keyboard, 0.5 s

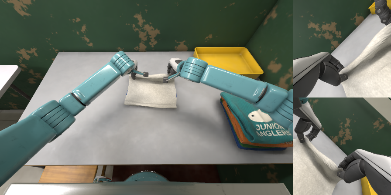R 120 466 445, -5 98 20, -9 -20 97, 0, tips 14 43 122, 22 55 125, 5 56 124. L -66 507 473, 0 100 6, -5 6 -100, 0, tips 16 -41 123, 20 -55 124, 4 -55 124. Base. Head 0 56. Camera 532, 0 83 56, 100 0 0

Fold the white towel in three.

R> f2 w5 k1 L> r1 k1 thumb 1 -1 0
